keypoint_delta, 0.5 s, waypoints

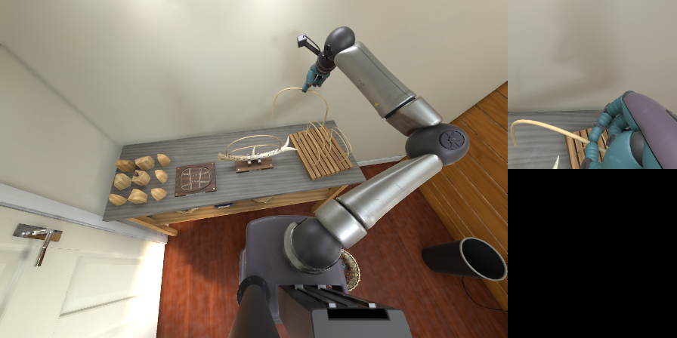R 206 447 631, -27 96 -5, 36 15 92, 0, tips 17 37 106, 19 52 108, 7 45 62, -10 43 56, -22 41 51. Base. Head 0 60. Camera 864, 0 87 50, 100 0 0

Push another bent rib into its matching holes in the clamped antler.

R372547510511496468498497470t500504498i500496497m500499501r500500500l501500501 B500500500
